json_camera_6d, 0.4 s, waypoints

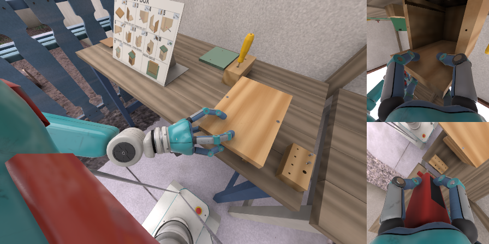R 298 10 61, -2 57 82, 70 -58 41, 34, tips 0 -25 122, 22 0 122, 0 23 122, -26 0 122. L 92 20 290, 98 -15 11, -13 -17 98, 48, tips 0 31 123, 30 0 123, 0 -31 123, -32 0 123. Base. Head 35 55. Camera 1227, 0 -57 -82
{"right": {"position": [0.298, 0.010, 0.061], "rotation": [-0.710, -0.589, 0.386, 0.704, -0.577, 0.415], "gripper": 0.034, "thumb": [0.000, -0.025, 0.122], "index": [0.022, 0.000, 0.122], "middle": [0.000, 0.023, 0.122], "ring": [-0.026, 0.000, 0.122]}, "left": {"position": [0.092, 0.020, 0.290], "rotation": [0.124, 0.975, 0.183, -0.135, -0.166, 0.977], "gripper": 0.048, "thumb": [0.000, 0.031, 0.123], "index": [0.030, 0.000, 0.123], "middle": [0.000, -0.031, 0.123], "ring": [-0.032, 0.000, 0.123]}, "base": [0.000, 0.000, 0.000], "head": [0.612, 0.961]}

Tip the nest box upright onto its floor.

{"right": {"position": [0.298, 0.009, 0.060], "rotation": [-0.716, -0.583, 0.385, 0.698, -0.580, 0.420], "gripper": 0.020, "thumb": [0.000, 0.015, 0.091], "index": [-0.025, 0.000, 0.073], "middle": [0.000, -0.024, 0.072], "ring": [0.024, 0.000, 0.072]}, "left": {"position": [0.096, 0.019, 0.291], "rotation": [0.124, 0.975, 0.183, -0.135, -0.166, 0.977], "gripper": 0.046, "thumb": [0.000, 0.029, 0.123], "index": [0.028, 0.000, 0.123], "middle": [0.000, -0.028, 0.123], "ring": [-0.028, 0.000, 0.123]}, "base": [0.000, 0.000, 0.000], "head": [0.605, 0.957]}
